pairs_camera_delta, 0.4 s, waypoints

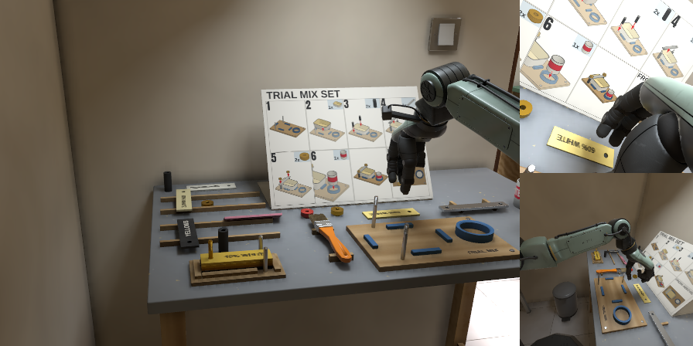R 311 17 1066, -3 94 33, 3 -33 94, 45, tips 19 24 149, 31 88 150, 8 88 150, -13 48 80. Base. Camera 472, 1 -94 -33

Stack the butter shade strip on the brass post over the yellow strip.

position x=+54 y=-21 z=+56 rotation rx=+0.0 ry=-12.2 rz=-3.9 grip=+1 thumb thumb_x=+0 thumb_y=+0 thumb_z=+0 index index_x=+0 index_y=-1 index_z=+0 middle middle_x=+0 middle_y=+0 middle_z=+0 ring ring_x=+0 ring_y=+0 ring_z=+0
